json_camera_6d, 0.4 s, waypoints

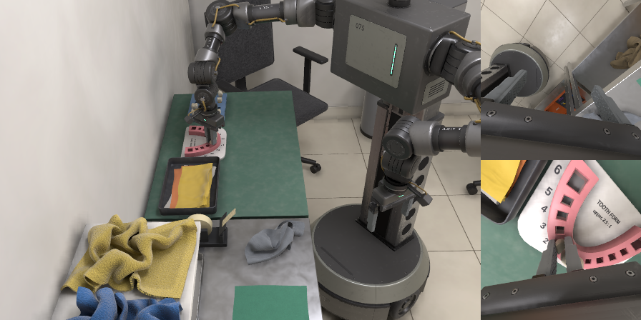R -110 -76 1772, 5 77 63, -78 -37 51, 14. L 406 161 1279, 5 77 63, -89 32 -33, 108. Base. Camera 1096, -5 -78 -63
{"right": {"position": [-0.110, -0.076, 1.772], "rotation": [-0.626, 0.514, -0.587, -0.779, -0.368, 0.508], "gripper": 0.014}, "left": {"position": [0.406, 0.161, 1.279], "rotation": [0.454, 0.548, -0.702, -0.890, 0.321, -0.325], "gripper": 0.108}, "base": [0.000, 0.000, 0.000]}

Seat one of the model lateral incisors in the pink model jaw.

{"right": {"position": [-0.109, -0.078, 1.771], "rotation": [-0.626, 0.511, -0.589, -0.778, -0.362, 0.513], "gripper": 0.029}, "left": {"position": [0.405, 0.161, 1.280], "rotation": [0.455, 0.548, -0.702, -0.890, 0.321, -0.325], "gripper": 0.108}, "base": [0.000, 0.000, 0.000]}
